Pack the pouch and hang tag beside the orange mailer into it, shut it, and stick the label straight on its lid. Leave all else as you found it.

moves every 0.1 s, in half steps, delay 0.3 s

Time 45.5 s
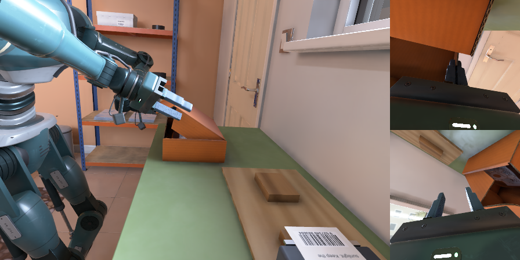C517 R497534393585547522451560563050e441484311 L490547464600505507493503600002e439510528

R475466597446476521500
R461488602462482516500
R451508600475488511500e529474629
R452524590484494507500e522490615
R459532577491496502500
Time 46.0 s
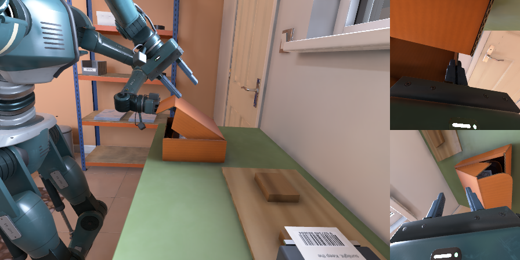C517 R496522413567573509426567509050e455458337 L490547465600505507493503600002e439511528

R472540555496496501500
R484540535
R494532517
R498522510
R499512504
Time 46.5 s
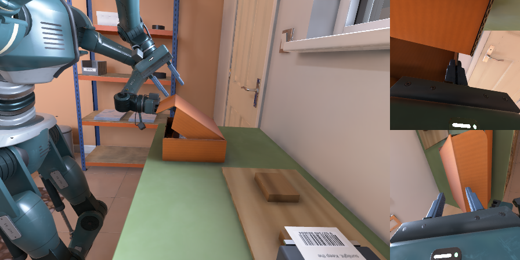C517 R485527435562578503422562495050e461456365 L490547465600505507493503600002e439510528

hold
hold
L500500500500500500540
L500500500500500500540
L500500500498500500540e491510504
L500500500498500502540
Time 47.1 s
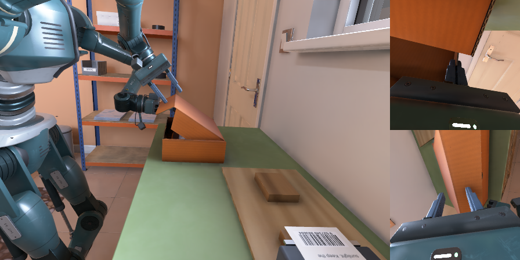C517 R484533438562578503422562495050e462460369 L490547465600505507493503600002e439510528

R500502500 L500500500500500500540
L500500500500500500540
hold
L500500500
hold
